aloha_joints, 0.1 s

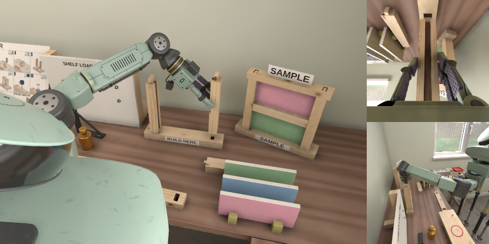R joints -34 109 84 78 36 72 -125, 769 -247 194, -10 -71 -70, 99 -14 0, 43. Torso joints 601. Base. Camera -24 -234 708, 79 8 -61, 9 -100 -2
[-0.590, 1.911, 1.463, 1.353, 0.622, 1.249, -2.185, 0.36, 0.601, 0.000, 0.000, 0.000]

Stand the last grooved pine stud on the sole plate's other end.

[-0.592, 1.909, 1.463, 1.357, 0.622, 1.247, -2.183, 0.28, 0.601, 0.000, 0.000, 0.000]
